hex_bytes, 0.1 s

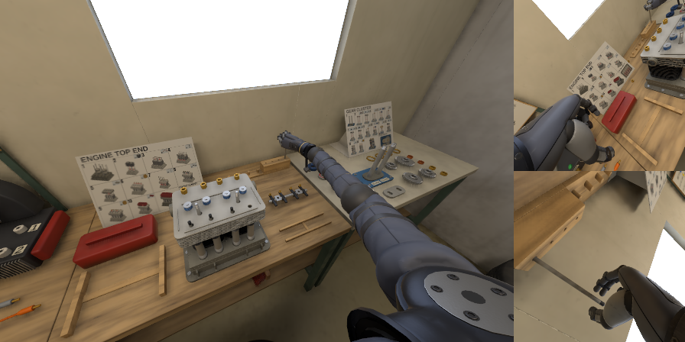R 161 424 816, 4 0 100, -100 0 4, 27, tips 15 26 124, 24 68 125, 6 68 125, -10 40 65, -22 40 59. L -506 276 154, 0 100 -1, -3 -1 -100, 43, tips 15 -7 125, 15 -87 126, 6 -43 74, -10 -40 66, -21 -39 60. Base. Head -23 39. Camera 626, 0 63 78, 100 0 0

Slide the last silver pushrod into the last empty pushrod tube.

800800800800800800CB87FF81F8008007E78008007E08008008008008008008008008008008008008008ED800800800800800800800800800800800800800800800800800800800800
